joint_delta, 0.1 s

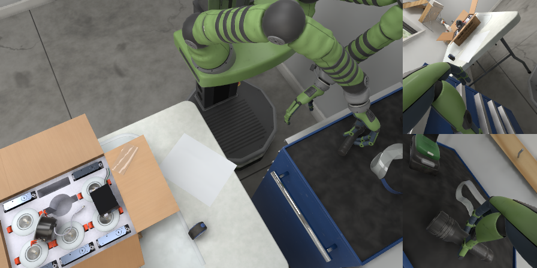R joints -30 51 9 104 79 -37 -88, 606 119 1005, 13 -16 -98, 92 40 5, 28, tips 16 10 146, 22 53 145, 6 54 145. L joints -6 52 -13 144 -54 -44 -45, 387 84 852, 25 -12 -96, -5 99 -13, 118, tips 15 27 141, 23 -110 144, 6 -110 144. Torso joints 576. Camera 768 -586 2061, -37 19 -91, 46 89 0

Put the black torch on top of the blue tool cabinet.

R505517495503460508536485t501522501i497482492m500490495
